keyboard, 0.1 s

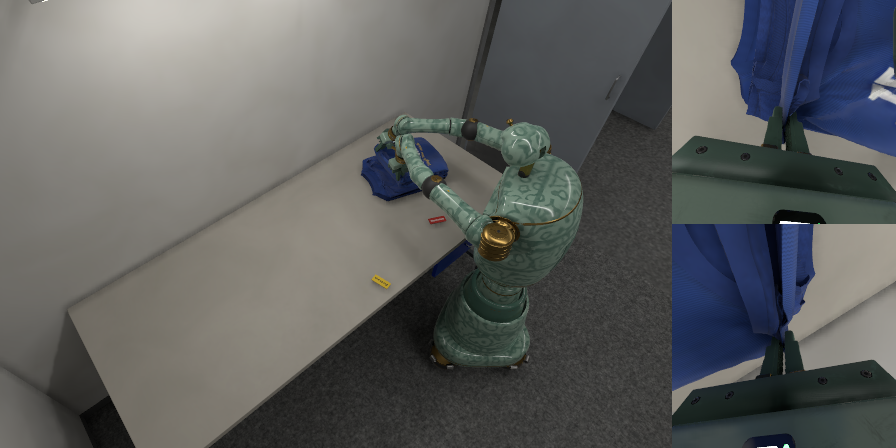R 170 1432 1632, -50 84 22, -79 -34 -51, 5. L 252 1430 1435, -2 100 7, 91 -1 41, 7. Base. Camera 2342, -2 77 63, 100 3 0

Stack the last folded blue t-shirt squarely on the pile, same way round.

R> a1 f2 e1 l2 x5 L> a1 f3 i1 x2
